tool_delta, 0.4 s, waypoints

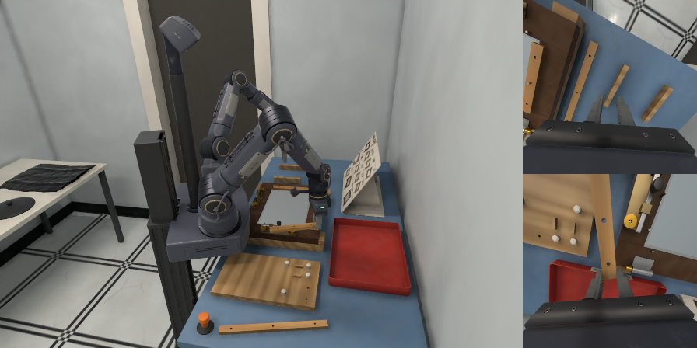R 173 763 1076, 0 100 0, -9 0 100, 23. L 83 755 1671, 1 100 0, -12 0 99, 24. Base. Camera 907, -2 45 89, 100 5 0

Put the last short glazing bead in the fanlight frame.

R534568510500500533488 L500499500 B500500500
